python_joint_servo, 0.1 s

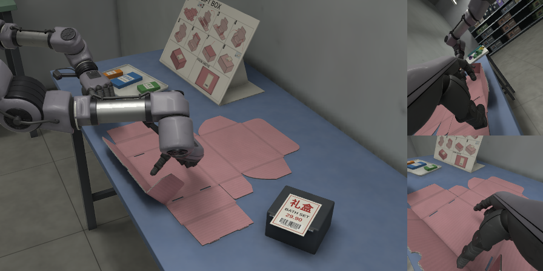R joints 32 -11 58 34 -84 -38, 528 -27 74, -42 27 -87, 61 79 -5, 71, tips 15 -12 123, 26 104 125, 5 44 75, -11 40 66, -27 38 59. L joints -27 23 119 81 -53 -71, 315 169 88, 25 -43 -87, -44 75 -50, 35, tips 16 -12 113, 24 -80 114, 5 -44 74, -11 -40 66, -27 -38 59. Torso joints 542. Base. Camera 617 -1031 802, 0 84 -54, 100 1 0
right.servo_j([0.553, -0.187, 1.015, 0.595, -1.472, -0.662])
right.gripper.move(0.071)
right.move_thumb(0.015, -0.012, 0.123)
right.move_index(0.026, 0.104, 0.125)
right.move_middle(0.005, 0.044, 0.075)
right.move_ring(-0.011, 0.040, 0.066)
right.move_little(-0.027, 0.038, 0.059)
left.servo_j([-0.472, 0.397, 2.076, 1.410, -0.923, -1.240])
left.gripper.move(0.035)
left.move_thumb(0.016, -0.012, 0.113)
left.move_index(0.024, -0.080, 0.114)
left.move_middle(0.005, -0.044, 0.074)
left.move_ring(-0.011, -0.040, 0.066)
left.move_little(-0.027, -0.038, 0.059)
torso.move(0.542)
base.move(0.000, 0.000, 0.000)

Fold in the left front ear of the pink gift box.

right.servo_j([0.554, -0.183, 1.016, 0.597, -1.475, -0.663])
right.gripper.move(0.070)
right.move_thumb(0.015, -0.011, 0.124)
right.move_index(0.026, 0.105, 0.125)
right.move_little(-0.027, 0.037, 0.060)
left.servo_j([-0.469, 0.388, 2.075, 1.404, -0.929, -1.240])
left.gripper.move(0.034)
left.move_little(-0.027, -0.038, 0.060)
base.move(0.001, -0.003, 0.006)
